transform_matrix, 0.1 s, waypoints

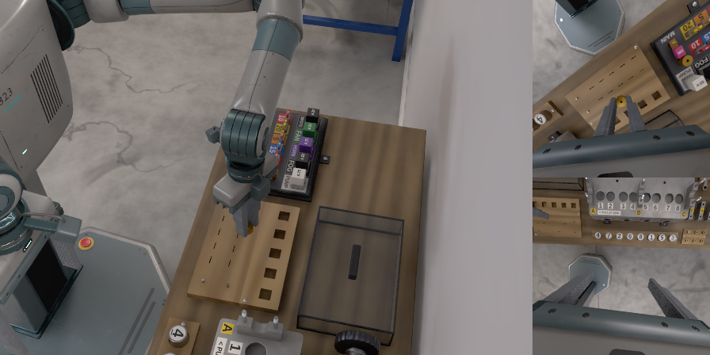R 382 -366 316, 0 0 -100, 0 -100 0, 128. L 537 11 63, 0 -1 -100, 35 94 -1, 22. Camera 798 -664 1085, -20 60 -77, 95 32 0
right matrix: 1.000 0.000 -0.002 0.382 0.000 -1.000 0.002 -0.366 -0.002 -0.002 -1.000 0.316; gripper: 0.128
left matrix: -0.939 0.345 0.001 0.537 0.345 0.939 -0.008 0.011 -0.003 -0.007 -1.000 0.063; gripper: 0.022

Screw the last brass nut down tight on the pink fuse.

right matrix: 1.000 0.000 -0.001 0.382 0.000 -1.000 0.000 -0.365 -0.001 0.000 -1.000 0.316
left matrix: -0.979 -0.202 -0.009 0.515 -0.202 0.979 -0.004 0.079 0.009 -0.002 -1.000 0.065; gripper: 0.000
